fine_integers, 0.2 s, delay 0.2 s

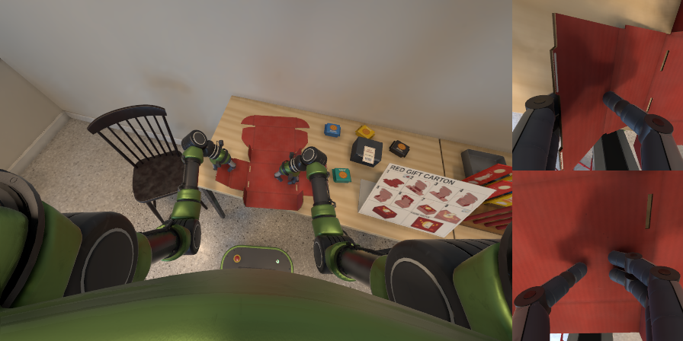R 489 -111 821, 0 4 -100, -1 -100 -4, 25, tips 0 -21 145, 12 21 147, -12 21 147. L 507 174 860, 0 -9 -100, -1 -100 9, 8, tips 0 15 146, 12 -12 146, -12 -10 147. Base. Camera 94 4 1700, 44 3 -90, 7 -100 0
48948,-11081,82054,-30981,193,-41,2469,0,-2114,14531,1151,2066,14673,-1152,2065,14666,50672,17364,86019,30512,-174,49,830,0,1480,14574,1152,-1154,14625,-1151,-966,14698,0,0,0

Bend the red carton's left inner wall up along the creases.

48861,-10986,81469,-30900,162,25,2483,0,-2121,14525,1151,2104,14767,-1151,1890,14679,50760,16233,86507,31462,-182,-82,0,0,80,13974,1151,-254,14225,-1152,-366,14298,11,-2,3
